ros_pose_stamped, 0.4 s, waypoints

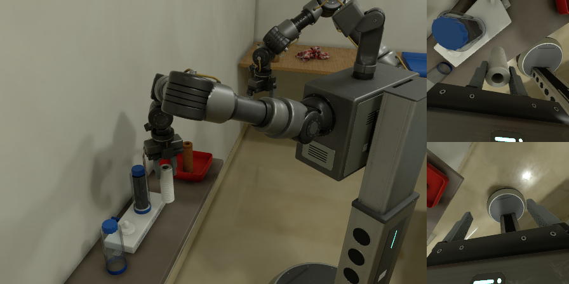R 456 15 234, 0 0 -100, 0 -100 0, 110. L 340 545 185, 0 -1 -100, -24 -97 1, 41. Base. Camera -529 1039 854, 68 -54 -49, -62 -79 0
right_pose: {position: {x: 0.4559, y: 0.0154, z: 0.2343}, orientation: {x: 1.000, y: 0.000, z: 0.000, w: 0.000}}
right_gripper: {position: 0.1100}
left_pose: {position: {x: 0.3397, y: 0.5452, z: 0.1852}, orientation: {x: 0.993, y: -0.121, z: 0.001, w: 0.004}}
left_gripper: {position: 0.0414}
base: {forward: 0.0000, left: 0.0000, turn_left: 0.000}

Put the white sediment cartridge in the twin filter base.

right_pose: {position: {x: 0.4566, y: 0.0155, z: 0.2340}, orientation: {x: 1.000, y: 0.000, z: 0.000, w: 0.000}}
left_pose: {position: {x: 0.3382, y: 0.6666, z: 0.1902}, orientation: {x: 0.993, y: -0.114, z: -0.001, w: -0.002}}
left_gripper: {position: 0.0370}
